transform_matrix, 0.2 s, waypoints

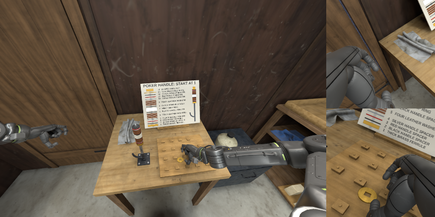R 410 -188 41, 2 43 -90, 100 0 2, 26, tips 13 13 90, 13 66 91, 5 37 62, -8 34 55, -17 33 50. L 523 369 201, -9 -33 -94, -97 26 0, 26, tips 13 -13 91, 13 -66 91, 6 -37 63, -8 -33 55, -18 -33 50. Base. Camera 137 -17 621, 77 -16 -62, -21 -98 0
right matrix: -0.008 1.000 0.016 0.410 0.905 0.000 0.425 -0.188 0.425 0.018 -0.905 0.041; gripper: 0.026; thumb: 0.013 0.013 0.090; index: 0.013 0.066 0.091; middle: 0.005 0.037 0.062; ring: -0.008 0.034 0.055; little: -0.017 0.033 0.050
left matrix: -0.240 -0.967 -0.090 0.523 -0.909 0.256 -0.330 0.369 0.342 0.002 -0.940 0.201; gripper: 0.026; thumb: 0.013 -0.013 0.091; index: 0.013 -0.066 0.091; middle: 0.006 -0.037 0.063; ring: -0.008 -0.033 0.055; little: -0.018 -0.033 0.050
base: 0.000 0.000 0.000

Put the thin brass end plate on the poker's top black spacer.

right matrix: 0.001 1.000 0.018 0.409 0.939 -0.007 0.343 -0.182 0.343 0.016 -0.939 0.030; thumb: 0.013 0.013 0.091; index: 0.013 0.065 0.091; little: -0.018 0.033 0.050
left gripper: 0.025; thumb: 0.013 -0.014 0.091; index: 0.013 -0.066 0.092; ring: -0.009 -0.034 0.055
